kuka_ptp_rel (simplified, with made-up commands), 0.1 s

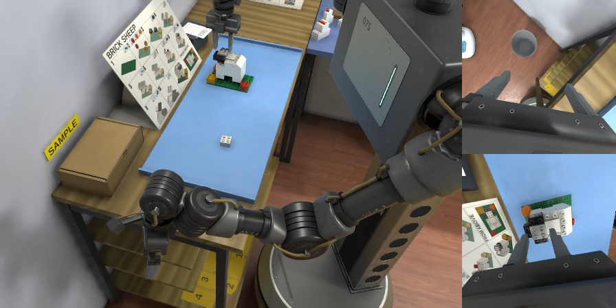R joints 82 86 -93 109 -80 -4 51, 347 -569 153, 0 0 -100, -88 47 0, 43. L joints 35 -6 -6 82 -14 -104 22, 643 162 112, 25 1 -97, 1 -100 -1, 110. Torso joints 807. Base. Camera 562 614 927, -14 -65 -75, -98 18 3

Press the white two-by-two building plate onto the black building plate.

R: PTP_REL {A1 0.56, A2 0.02, A3 0.59, A4 0.60, A5 -1.11, A6 0.35, A7 0.64}
